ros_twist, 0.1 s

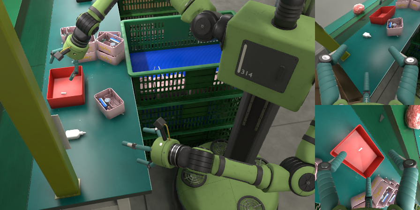R 319 -686 143, 33 -43 -84, 52 -66 54, 102. L 444 -243 131, 6 -94 -34, -98 -13 17, 102. Camera 829 108 867, -56 -39 -73, -56 83 0

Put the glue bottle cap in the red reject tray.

finished: true
